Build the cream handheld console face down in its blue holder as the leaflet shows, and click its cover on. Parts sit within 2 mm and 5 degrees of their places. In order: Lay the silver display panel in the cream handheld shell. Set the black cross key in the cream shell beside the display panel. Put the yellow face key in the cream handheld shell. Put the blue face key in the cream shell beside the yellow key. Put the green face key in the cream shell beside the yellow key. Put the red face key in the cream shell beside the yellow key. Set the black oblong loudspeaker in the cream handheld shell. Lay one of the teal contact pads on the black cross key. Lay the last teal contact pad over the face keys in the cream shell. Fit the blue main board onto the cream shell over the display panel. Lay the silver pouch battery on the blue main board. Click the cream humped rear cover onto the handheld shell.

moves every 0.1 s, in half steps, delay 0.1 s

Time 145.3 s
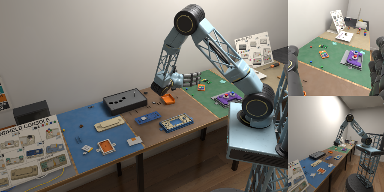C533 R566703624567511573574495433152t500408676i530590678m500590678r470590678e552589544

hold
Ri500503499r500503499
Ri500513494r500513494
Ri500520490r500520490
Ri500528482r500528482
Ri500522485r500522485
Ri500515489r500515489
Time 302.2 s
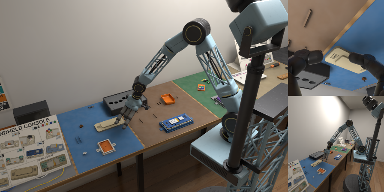C533 R470759588473595513456500410049t500463659i530624657m500535661r470625657e563607555

R406502506512424479500
R408502507505428471500
R412502509497436470500e437582565
R417502507494444471500e423584536
R423510503494450475500e421586522
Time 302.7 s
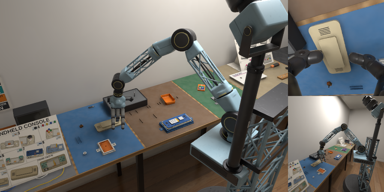C533 R445759590491599503526506404049t500463659i530624657m500535661r470625657e547628573

R436530500496458480500e430584517
R456536503496470489500
R479522501
hold
hold
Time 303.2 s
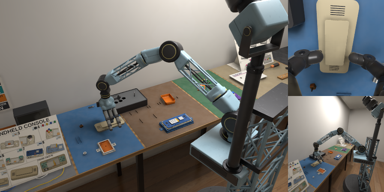C533 R435765590500600499547499412049t500463659i530624657m500535661r470625657e536641576

hold
R503524504
R507544503503502499500
R505548503
R503530499
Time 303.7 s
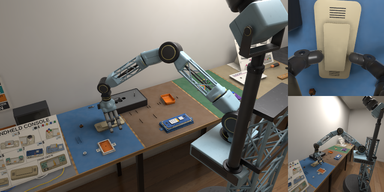C533 R436771590500600501546500411049t500463659i530624657m500535661r470625657e534644576

R503514499
hold
hold
R500500500
Rt500501499m500499499
R498502499t500505499m500495499
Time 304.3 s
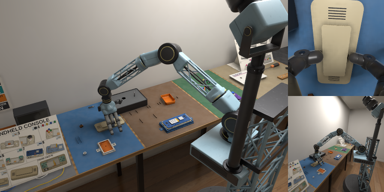C533 R436773590500600501546501411049t500463659i530624657m500535661r470625657e534645577

hold
hold
R500500500t500498500m500498499
Rt500500499i500497503m500495498r500498502
Ri500495505m500494497r500494505
R500498500t500502499i500493506m500495498r500492506
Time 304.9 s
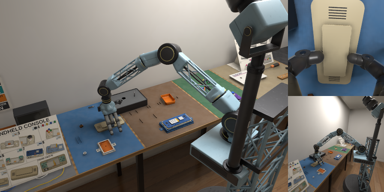C533 R436774590500600501546501411044t500465658i530623658m500531660r470624658e533645576

R500494500i500492506m500496499r500492506
R500484500i500492506r500492506
R500476500i500492506m500495499r500492505
R500468500t500503498i500492505r500492505
R500466500i500492505r500492505
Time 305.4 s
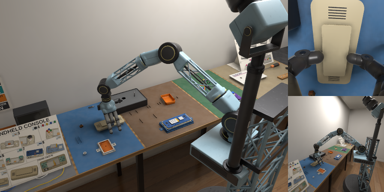C533 R436769590500600501546501411043t500464658i530611668m500531660r470609668e535643576

R500474500i500492505r500492505
Ri500492505r500492505
Ri500492505r500492504
Ri500494503r500493504
R504494500500502500500
